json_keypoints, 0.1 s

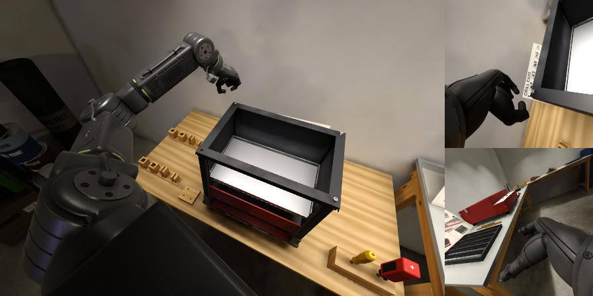R 361 -520 237, 90 5 -43, 5 -100 0, 81, tips 13 -10 103, 18 85 105, 3 89 105, -11 90 102, -24 87 86. L 576 432 483, 10 15 -98, -91 42 -3, 9, tips 15 -24 91, 14 -55 92, 5 -37 62, -8 -33 55, -18 -33 50. Base. Head 41 49. Camera 112 51 857, 49 43 -75, 66 -75 0
{"right": {"points": [253.0, -525.6, 288.9, 358.6, -469.6, 237.4, 364.0, -570.0, 237.6], "thumb": [12.6, -10.4, 103.3], "index": [17.7, 85.5, 105.4], "middle": [3.3, 89.5, 105.2], "ring": [-10.7, 90.1, 102.0], "little": [-23.6, 87.3, 86.1]}, "left": {"points": [563.4, 414.0, 601.3, 562.5, 438.0, 482.8, 589.0, 425.9, 483.7], "thumb": [14.7, -24.0, 90.5], "index": [14.5, -54.9, 91.6], "middle": [5.2, -36.6, 62.4], "ring": [-8.4, -33.2, 55.1], "little": [-17.8, -32.9, 50.3]}, "base": [0.0, 0.0, 0.000], "head": [0.719, 0.851]}

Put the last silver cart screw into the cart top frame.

{"right": {"points": [252.5, -525.0, 289.3, 358.1, -469.1, 237.9, 363.5, -569.5, 238.2], "thumb": [13.2, -10.6, 103.4], "index": [17.2, 89.4, 104.4], "middle": [3.2, 90.0, 105.7], "ring": [-10.2, 89.6, 102.6], "little": [-23.7, 88.4, 85.9]}, "left": {"points": [504.2, 458.8, 592.5, 507.5, 481.7, 473.9, 531.6, 466.0, 475.0], "thumb": [14.8, -24.0, 90.5], "index": [14.5, -53.9, 91.6], "middle": [5.2, -36.8, 62.0], "ring": [-8.4, -33.3, 55.1], "little": [-17.6, -32.9, 50.5]}, "base": [0.0, -0.1, 0.000], "head": [0.717, 0.851]}
